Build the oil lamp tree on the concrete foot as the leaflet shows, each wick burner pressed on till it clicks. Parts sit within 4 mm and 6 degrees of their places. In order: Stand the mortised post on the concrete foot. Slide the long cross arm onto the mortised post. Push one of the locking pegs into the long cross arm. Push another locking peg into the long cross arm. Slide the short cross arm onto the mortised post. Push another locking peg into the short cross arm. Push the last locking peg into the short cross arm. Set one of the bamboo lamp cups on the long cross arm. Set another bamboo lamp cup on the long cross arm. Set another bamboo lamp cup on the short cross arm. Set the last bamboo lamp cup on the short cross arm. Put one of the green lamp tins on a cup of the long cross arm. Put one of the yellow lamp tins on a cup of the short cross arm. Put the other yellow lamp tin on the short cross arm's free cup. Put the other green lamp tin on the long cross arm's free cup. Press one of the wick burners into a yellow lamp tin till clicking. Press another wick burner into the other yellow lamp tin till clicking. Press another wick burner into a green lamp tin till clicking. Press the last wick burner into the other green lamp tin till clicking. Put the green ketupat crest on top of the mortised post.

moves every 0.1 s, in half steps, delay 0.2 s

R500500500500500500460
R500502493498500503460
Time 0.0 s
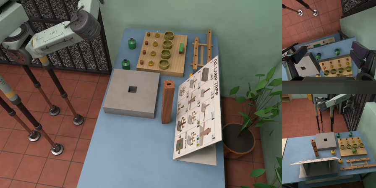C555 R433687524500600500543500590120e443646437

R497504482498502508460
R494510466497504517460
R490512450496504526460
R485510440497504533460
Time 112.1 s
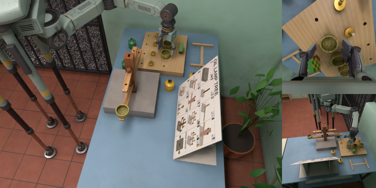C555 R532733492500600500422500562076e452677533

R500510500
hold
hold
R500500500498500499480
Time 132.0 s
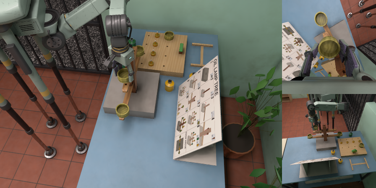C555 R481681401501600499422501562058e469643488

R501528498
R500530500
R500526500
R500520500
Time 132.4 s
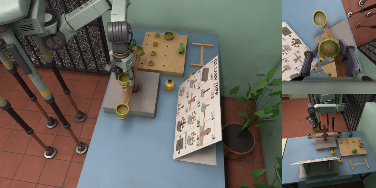C555 R481687401500600500422500562058e470646489

R500510500
hold
R500500500
hold
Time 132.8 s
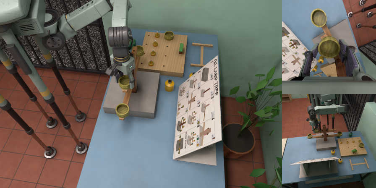C555 R481692401500600500422500562058e470648489

hold
hold
hold
R500500500500500500514
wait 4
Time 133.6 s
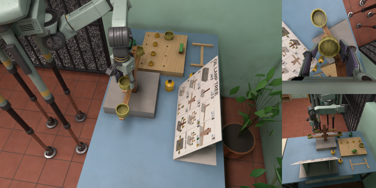C555 R481692401500600500422500562062e470648489

hold
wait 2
R500484500
R500468500
R501446503
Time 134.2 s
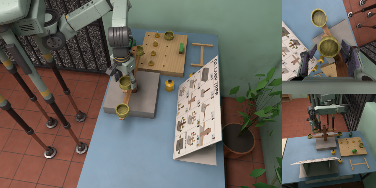C555 R481692401500600500422500562073e470648489

R503432511500500500503
R512424535
R521430562
R530448583
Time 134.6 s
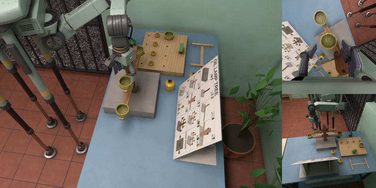C555 R482679403500600500422500563076e468643489

R535468598
R537488601
R538498604
R538506604
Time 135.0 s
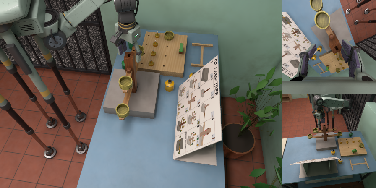C555 R488669422500600499422500562076e463641500

R540516601e466512566
R541522599e457502560
R542526597e463512555
R545532597e470522550
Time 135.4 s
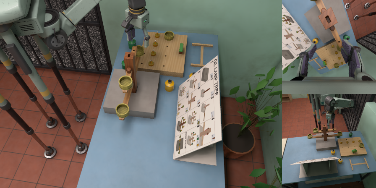C555 R497671444500600499422500562076e457646515

R544538594e464508544
R543540591e465506540
R542540590
R545546592
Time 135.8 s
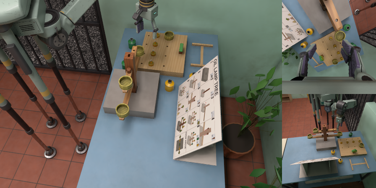C555 R505677463500600500422500562076e449648526

R546550588e480518525
R543552584e479504520
R542552586e485512517
R545552585
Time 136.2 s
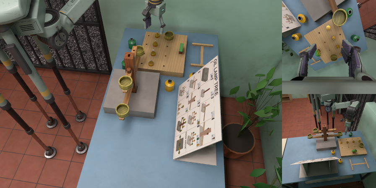C555 R516689485500600500422500562076e445653533

R547554586
R544554582
R545556585
R542556581
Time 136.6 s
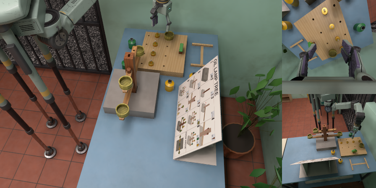C555 R524699502500600499422500562076e443658536

R542560581
R541564576
R539566567
R529564550
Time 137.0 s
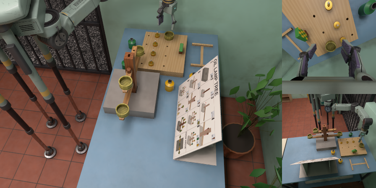C555 R535713523500600499422500562076e446665536

R518556529
R508540510
R502524501
R501510498
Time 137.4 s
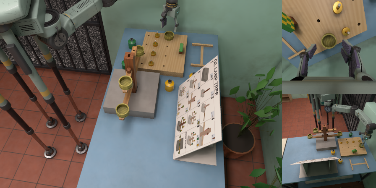C555 R540727532500600500422500562076e450672534

hold
hold
R500500500
hold
hold
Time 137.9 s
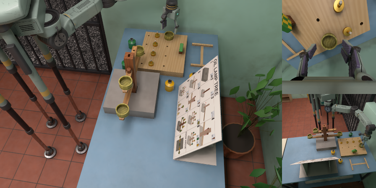C555 R540729532500600500422500562076e450674534

hold
R500516500
R500532500
R500546500
R500550500
R500540500
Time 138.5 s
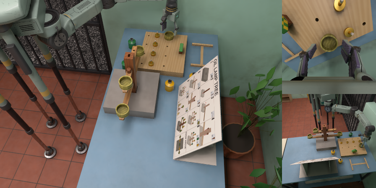C555 R540733532500600500422500562076e450676535

R500526500
R500510500
hold
hold
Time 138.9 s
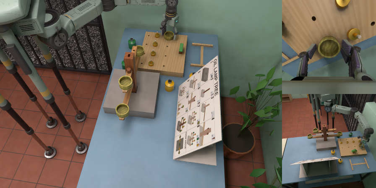C555 R540741532500600500422500562076e450680535

R500500500500500500481
hold
hold
hold
hold
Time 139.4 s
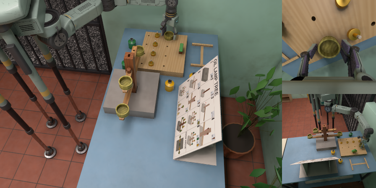C555 R540741532500600500422500562072e449680535

hold
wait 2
R500486500
R498470499
R498454496
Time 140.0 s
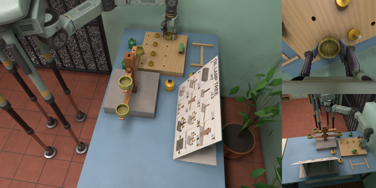C555 R540741532500600500422500562058e449680535

R494442490
R481434470
R467428450
R456432437
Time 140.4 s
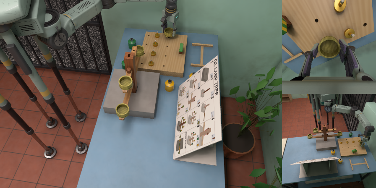C555 R539732531500600500422500562058e449675535

R454436428
R452440425
R451442422
R450444424500500500500
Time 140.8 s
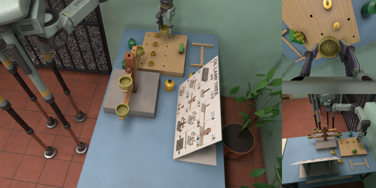C555 R532718520501600501422500562058e443667539

R450446424
R448444420
R449444421501500503500
R450444419
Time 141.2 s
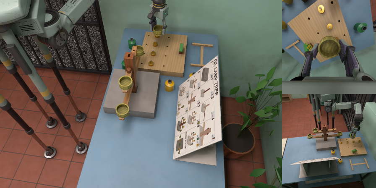C555 R520704501501600501422500562058e439659539

R449446421
R449446421
R449444421
R449448421
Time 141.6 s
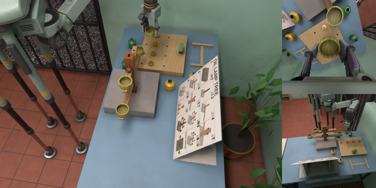C555 R509692484501600502422499562058e439652537

R450450419
R450456419500500500500
R453468426
R461488440
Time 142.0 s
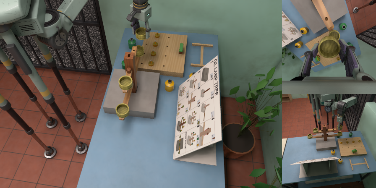C555 R498681466501600502422499562058e440643531

R476506462
R488516481
R497518493
R500512500
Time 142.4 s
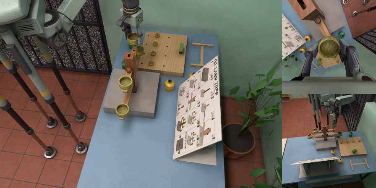C555 R489677454501600502422499562058e442639526

hold
hold
hold
hold
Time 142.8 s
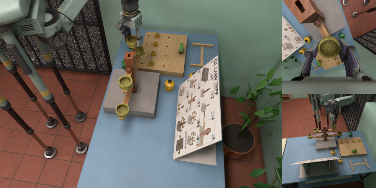C555 R489680453501600502422499562058e443640527

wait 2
R501512498499500502500
R503524499
R503528499
R500526500
R500528500499500502500
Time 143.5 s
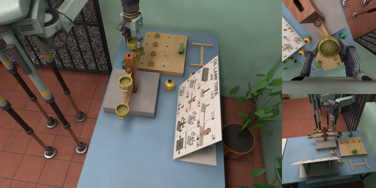C555 R489682453500600501422499562058e443641527

R500530500
R500526500500500500500
R499520502
R499510502500500500497
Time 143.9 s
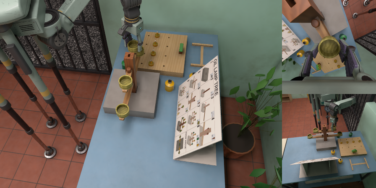C555 R489689453499600501422499562059e444644528

R500502500
hold
hold
hold
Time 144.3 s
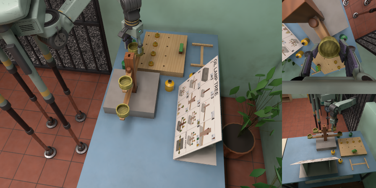C555 R489691453499600501422499562058e444645529

hold
hold
hold
hold
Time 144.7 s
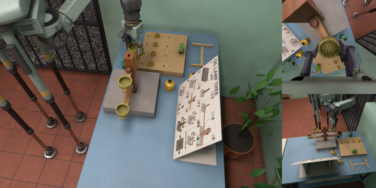C555 R489691453499600501422499562058e444645529

R500500500500500500514
hold
hold
hold
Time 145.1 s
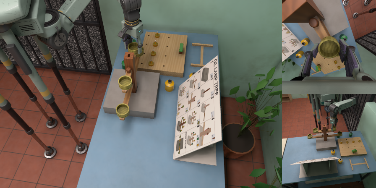C555 R489691453499600501422499562059e444645529

hold
hold
hold
hold
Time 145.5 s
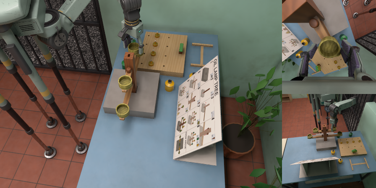C555 R489691453499600501422499562073e444645529

hold
hold
hold
hold
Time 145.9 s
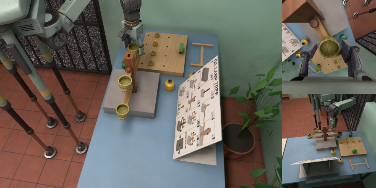C555 R489691453499600501422499562073e444645529

hold
hold
R500486500
R500468500
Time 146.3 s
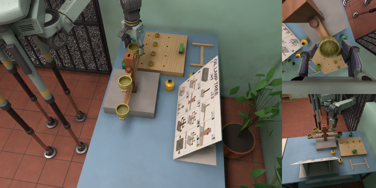C555 R489691453499600501422499562073e444645529

R500446500501500498500
R493434503504500498496
R475438515504500498500
R454452526504500498500
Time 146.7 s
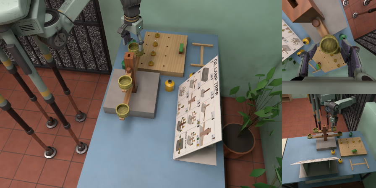C555 R489685453500600501422499562073e443642528

R436486541505500496500
R422520549506500494500
R430554551508500495500
R448576548507500497500
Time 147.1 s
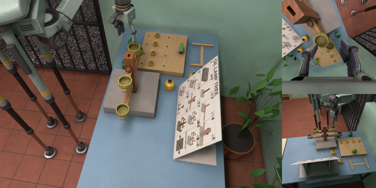C555 R480675458503600505422499562069e435638531

R471592541507500497500e461540542
R489600538507500497500e473540533
R504604533505500496500e485542526
R514604527505500496500e496542519
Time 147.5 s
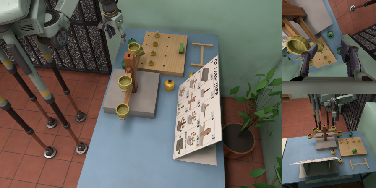C555 R468690469507599509422500562069e424646542

R521604524506500494500
R521596519506500494500
R516582516505500496500
R510564511503500495500
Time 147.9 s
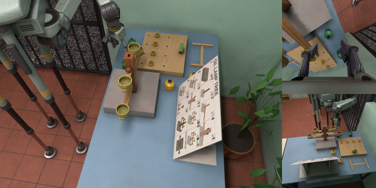C555 R471713475510599514422500562069e423655547

R506542506502500497500
R502524501
R501510498
hold
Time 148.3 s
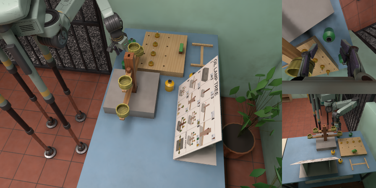C555 R473728478513598516422500562069e424660548

hold
hold
hold
hold
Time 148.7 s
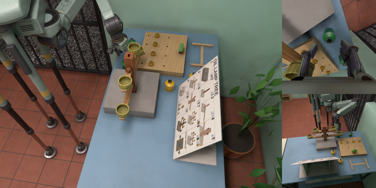C555 R473729477513598516422500562069e425661548

hold
hold
hold
hold
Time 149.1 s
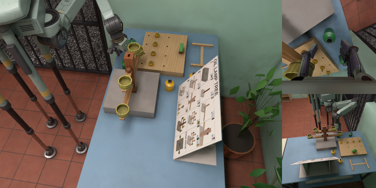C555 R473729477513598516422500562069e425661548

R499510502
R499524502
R500540500
R500552500
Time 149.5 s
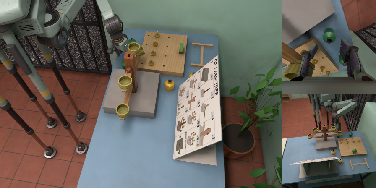C555 R473730478513598516422500562069e425661548

R500550500
R500542500
R498530499
R498518499
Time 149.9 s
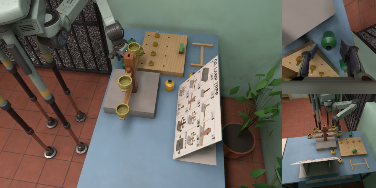C555 R473739478513598516422500562069e427666548

hold
hold
R500500500500500500476
hold
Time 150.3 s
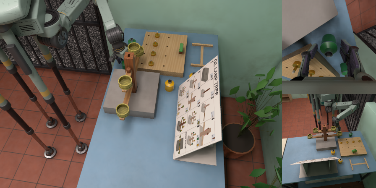C555 R473745478513598516422500562069e428668548

hold
hold
hold
hold
